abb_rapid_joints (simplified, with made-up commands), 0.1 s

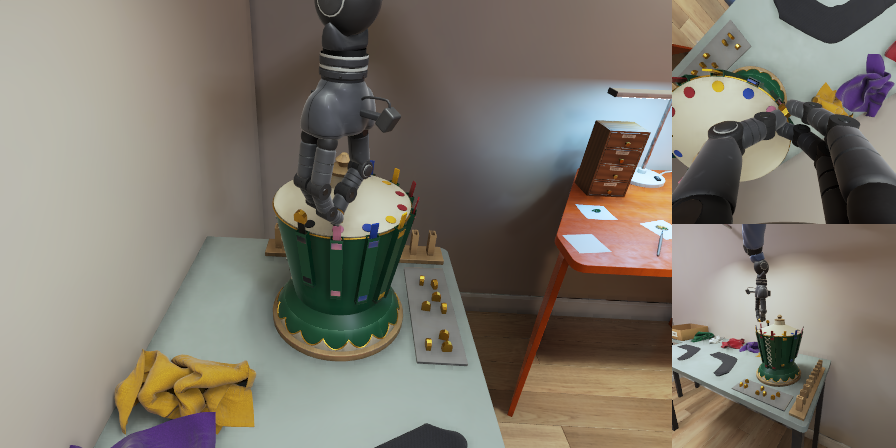R joints 120 6 -112 98 -65 26 100, 706 159 311, 0 5 -100, 11 99 5, 0, tips 0 -8 174, 15 11 178, -15 0 173. Torso joints 718. Base. Camera 371 604 619, 51 -69 -52, -79 -61 3
MoveAbsJ [119.7,5.7,-111.6,98.2,-64.5,26.2,100.0], v10, fine, tool0;
g_MoveTo 0.0;
Set_thumb [0.0,-7.9,174.2];
Set_index [15.2,11.0,178.0];
Set_middle [-15.2,0.0,173.3];
Set_torso [717.5];
Set_base [0.0,0.0,0.0];

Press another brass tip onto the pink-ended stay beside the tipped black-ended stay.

MoveAbsJ [119.2,5.8,-111.8,98.4,-64.3,25.5,99.9], v50, fine, tool0;
Set_thumb [0.0,20.2,157.2];
Set_index [15.2,-23.9,157.1];
Set_middle [-15.2,-17.6,162.4];
